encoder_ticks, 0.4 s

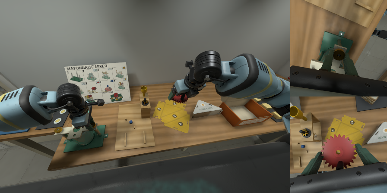R joints 87 55 -67 127 -108 96 61, 422 -228 248, 37 3 -93, 12 -99 1, 89. L joints 88 51 -86 119 -99 90 -16, 386 223 136, 1 2 -100, -99 -11 -1, 27. Torso joints 513. Base. Head -8 44. Camera 102 -11 582, 71 -10 -70, -14 -99 0
3036,2669,1287,3497,824,3135,2746,89,3049,2626,1066,3397,922,3071,1865,27,513,0,0,2048,1956,2549

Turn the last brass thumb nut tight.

3035,2672,1288,3502,825,3134,2748,78,3069,2622,1038,3405,936,3061,1455,23,513,0,0,2048,1957,2548
